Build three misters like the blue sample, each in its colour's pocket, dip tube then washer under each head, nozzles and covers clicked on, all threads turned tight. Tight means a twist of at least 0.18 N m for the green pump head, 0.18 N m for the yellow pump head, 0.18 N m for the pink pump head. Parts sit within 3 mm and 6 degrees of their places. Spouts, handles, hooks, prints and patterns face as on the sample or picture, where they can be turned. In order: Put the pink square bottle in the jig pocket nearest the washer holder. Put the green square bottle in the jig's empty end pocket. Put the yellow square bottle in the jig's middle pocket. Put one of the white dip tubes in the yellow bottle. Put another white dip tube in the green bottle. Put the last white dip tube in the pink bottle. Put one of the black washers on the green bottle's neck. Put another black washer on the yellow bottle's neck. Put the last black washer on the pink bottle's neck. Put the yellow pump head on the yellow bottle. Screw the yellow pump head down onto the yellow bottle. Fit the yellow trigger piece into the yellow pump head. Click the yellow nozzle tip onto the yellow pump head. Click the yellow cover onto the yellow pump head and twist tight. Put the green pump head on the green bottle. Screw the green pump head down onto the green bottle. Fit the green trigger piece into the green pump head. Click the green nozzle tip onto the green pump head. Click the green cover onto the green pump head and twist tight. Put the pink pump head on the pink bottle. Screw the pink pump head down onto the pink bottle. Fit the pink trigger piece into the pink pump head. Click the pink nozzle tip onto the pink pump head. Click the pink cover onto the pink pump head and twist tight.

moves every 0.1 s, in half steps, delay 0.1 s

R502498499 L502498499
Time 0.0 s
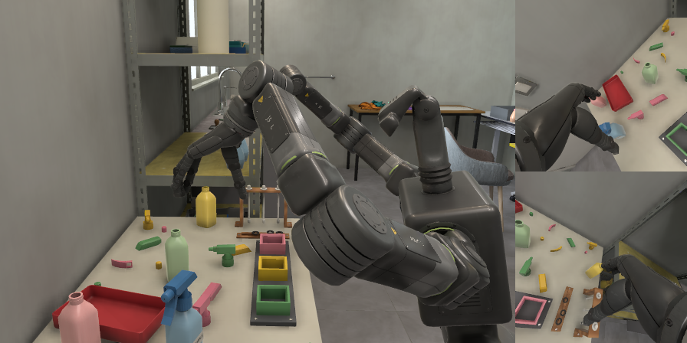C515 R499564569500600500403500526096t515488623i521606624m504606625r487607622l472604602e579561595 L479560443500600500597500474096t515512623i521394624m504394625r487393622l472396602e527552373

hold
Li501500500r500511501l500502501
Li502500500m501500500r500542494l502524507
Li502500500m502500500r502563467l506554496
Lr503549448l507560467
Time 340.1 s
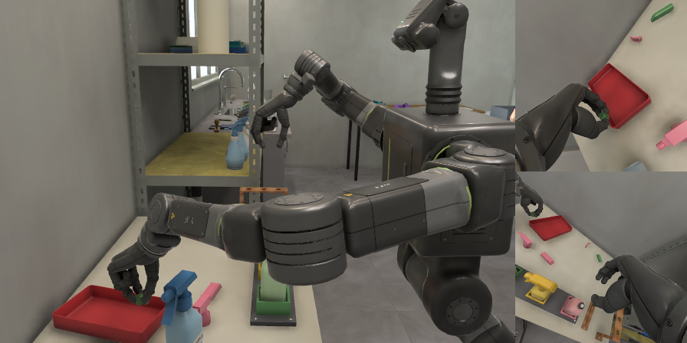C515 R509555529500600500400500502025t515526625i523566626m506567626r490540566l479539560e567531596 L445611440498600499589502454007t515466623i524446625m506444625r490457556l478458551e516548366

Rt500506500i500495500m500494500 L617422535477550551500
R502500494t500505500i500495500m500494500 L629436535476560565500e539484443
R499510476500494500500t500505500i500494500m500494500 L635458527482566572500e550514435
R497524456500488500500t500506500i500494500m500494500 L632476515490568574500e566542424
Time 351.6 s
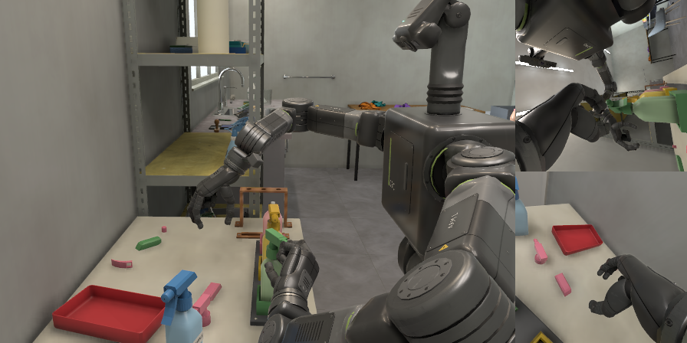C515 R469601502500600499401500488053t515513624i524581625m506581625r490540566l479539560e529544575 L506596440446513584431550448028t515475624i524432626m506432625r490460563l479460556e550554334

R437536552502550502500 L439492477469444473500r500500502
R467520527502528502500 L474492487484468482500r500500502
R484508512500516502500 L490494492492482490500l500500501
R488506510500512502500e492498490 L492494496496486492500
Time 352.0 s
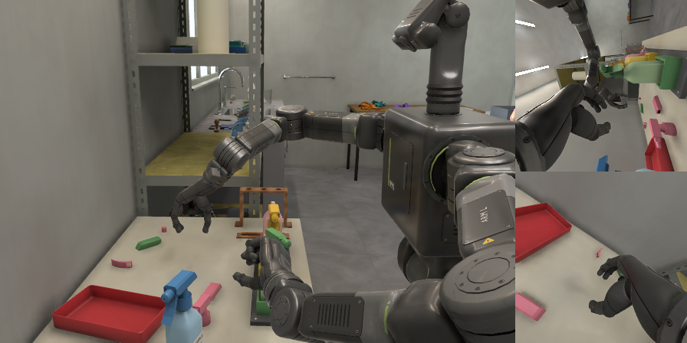C515 R457608511501600500402501519053t515513624i524581625m506581625r490540566l479539560e526548571 L494596435427536558461547421027t515474625i524432626m506432625r490460566l479461559e557552331

R486506512500510502500 L490494496496488494500
R486506510500510500500 L492494496496488494500
R488508512500510500500 L492494494494488494500
R488506512500510500500 L492494494494486492500
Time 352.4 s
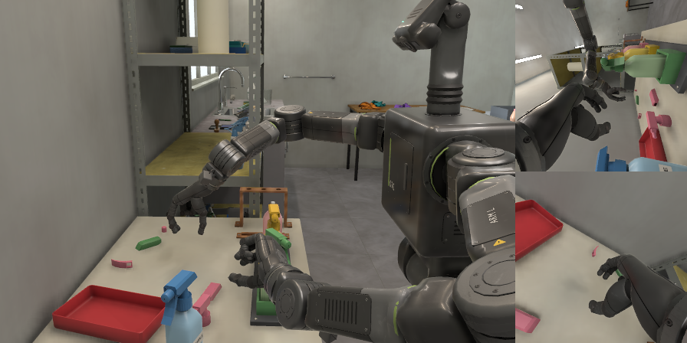C515 R454610513500600499403500526053t515513624i524581625m506581625r490540566l479539560e525548570 L491595433424541550470546416027t515474625i524432626m506432625r490459566l479461559e559552330

R488506512500510500500 L490494496496486492500
R486506512500512500500 L490494496496486492500
R488508512500512500500 L490494494496488492500
R488508512500512500500 L488494492496486494500
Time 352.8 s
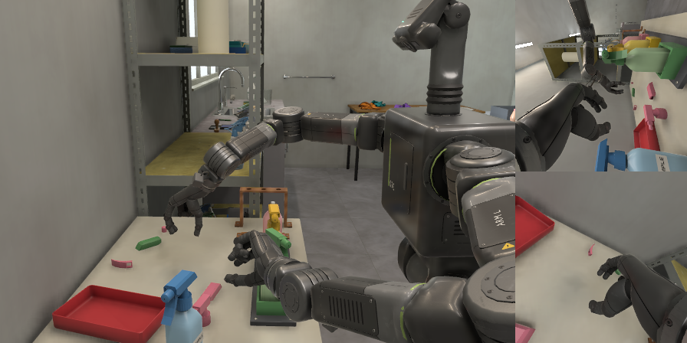C515 R451611516500600500406500533053t515513624i524581625m506581625r490540566l479539560e524549568 L489595432422547541481544412027t515474625i524432626m506432625r490459566l479461559e560554330

R488508510500510500500 L490494494496486494500
R486506510500510502500 L496492496496490492500e504506500
R486506512500510502500 L498490496496490492500e498490500
R488506514500510500500 L496492494498488492500e494476498
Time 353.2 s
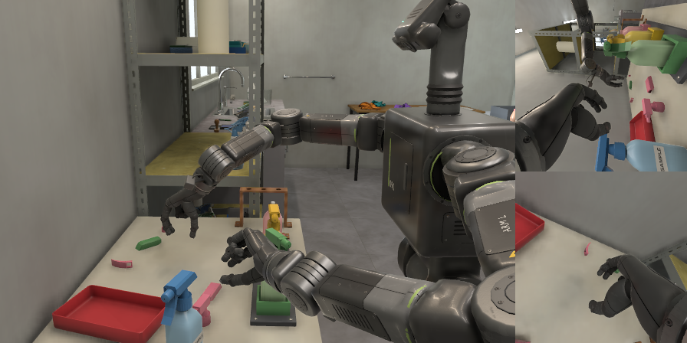C515 R449613517500600500408500539053t515513624i524581625m506581625r490540566l479539560e523550567 L487594430422552534489543410027t515474625i524432626m506432625r490459566l479461559e561556330

R488506512500508500500 L494492492498486492500e490470500
R488508512500510500500 L494492492498486490500e490470500
R486508512500510500500 L496492492496486490500
R486506512500510500500 L496494492496486490500
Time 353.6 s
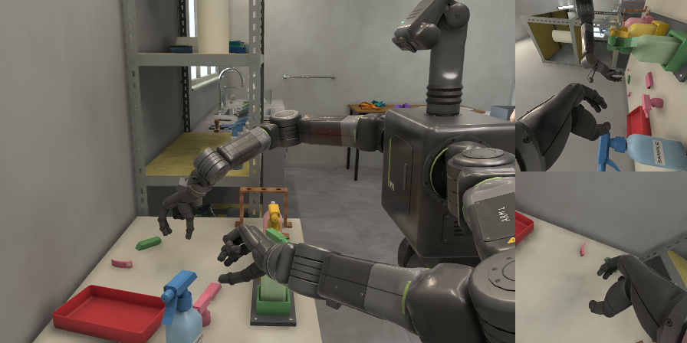C515 R446615520500600499411500545053t515513624i524581625m506581625r490540566l479539560e522551566 L486593429422557527499542409027t515474625i524432626m506432625r490459566l479461559e560551330

R488506512500508500500 L496492492498488492500
R488506512500510500500 L496492492498488492500
R488506512500510500500 L496492492498488492500
R488506510500510502500 L496492492496486490500
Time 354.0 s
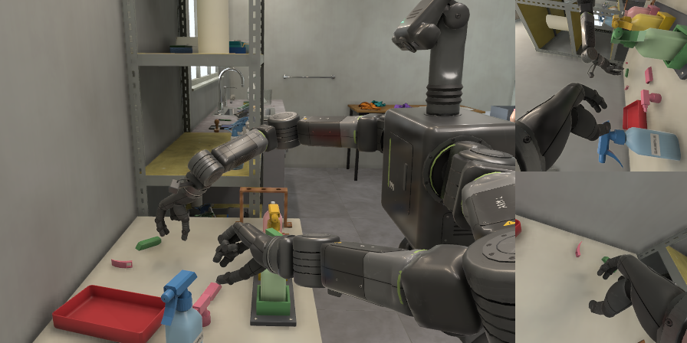C515 R443617522500600499415501552053t515513624i524581625m506581625r490540566l479539560e521552563 L484592426424563518511539409027t515474625i524432626m506432625r490459566l479461559e558545330

R488506512500508502500 L496492492498486490500
R486506512500510500500 L496492492498486492500
R476512521500514500500 L494486486498478486500
R455526535500524500500e479512462 L491472470499458470500
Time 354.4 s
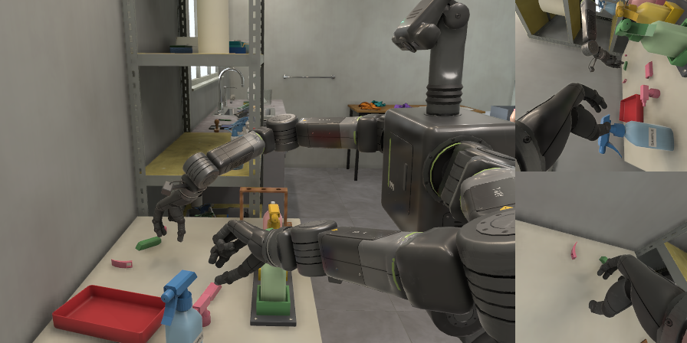C515 R440618525500600499418501558053t515513624i524581625m506581625r490540566l479539560e519554561 L483591424427568509522537410027t515474625i524432626m506432625r490459566l479461559e556540331

R439536551500532500500 L489460454501440458500
R439534549500528500500 L495454440507428448500e496450508
R451526541500522502500 L500448430515418444500e500474504
R473514525502512502500 L508444420525414443500e512484498
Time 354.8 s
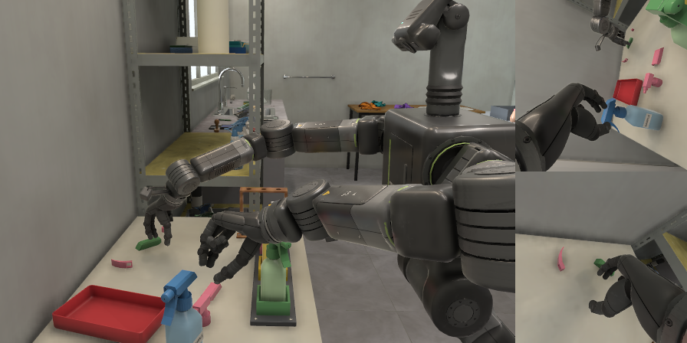C515 R428625533501600499430501572053t515513624i524581625m506581625r490540566l479539560e514558550 L482584413452586486566526430027t515474625i524432626m506432625r490459566l479461559e555531333

L512442414531416447500e522482495
L510436400537418455500e540494487
L507436394537426463500e548510481
L498446406527448477500e542514483
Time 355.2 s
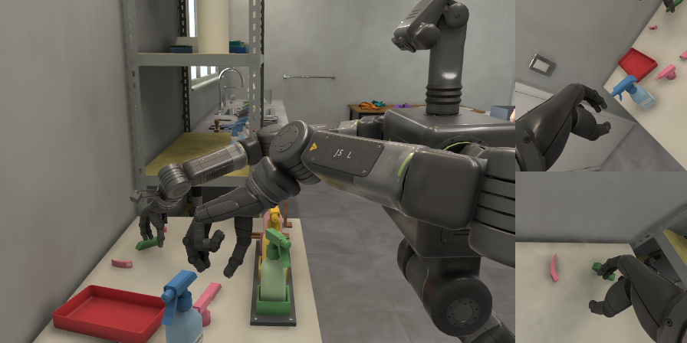C515 R426627535500600500433500574053t515513624i524581625m506581625r490540566l479539560e514559548 L485574395492599491598506481027t515474625i524432626m506432625r490459566l479461559e562530331

L490462428514474490500
L489480460
L496490484
hold
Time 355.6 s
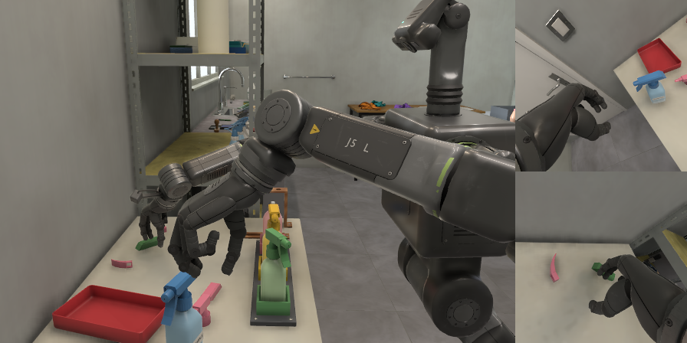C515 R426627535500600500433500574053t515513624i524581625m506581625r490540566l479539560e514559548 L484568383500600500600500498027t515474625i524432626m506432625r490459566l479461559e566532329

hold
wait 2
R502496502
L502496502
hold
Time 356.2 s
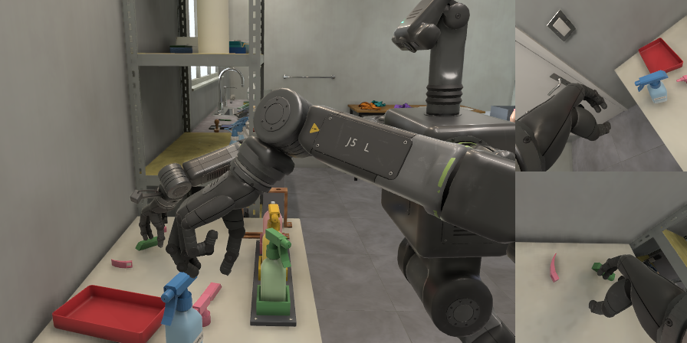C515 R426626535500600500433500574053t515513624i524581625m506581625r490540566l479539560e514559549 L484568383500600500600500498027t515474625i524432626m506432625r490459566l479461559e566532329

hold
hold
B502497500
B509488499
B518476498
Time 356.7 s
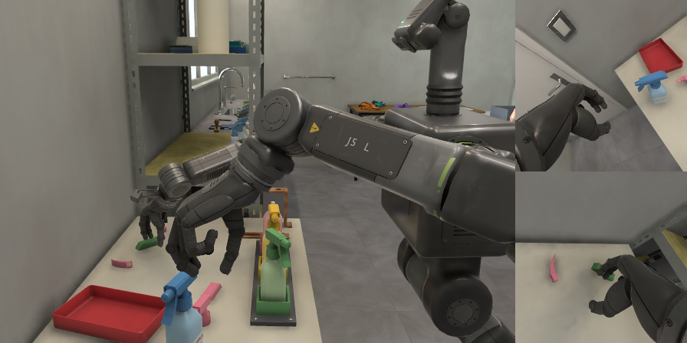C515 R426626536500600501433499574053t515513624i524581625m506581625r490540566l479539560e513559550 L484567383500600500600500498027t515474625i524432626m506432625r490459566l479461559e565532331

B524467497
B523467497
B517476498
hold
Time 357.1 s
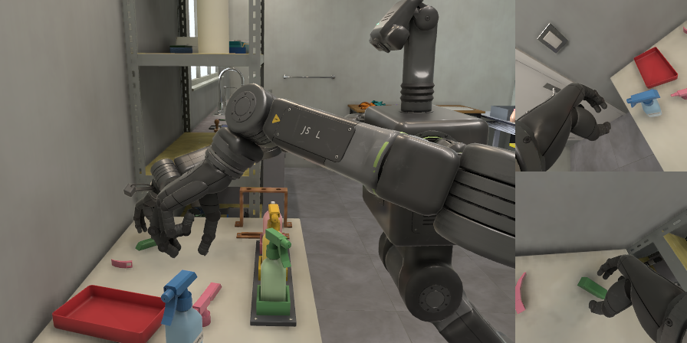C515 R416628553501600499434501575053t515513624i524581625m506581625r490540566l479539560e505559564 L472567401500600499600500497027t515474625i524432626m506432625r490459566l479461559e554531344

hold
hold
L506498494
hold
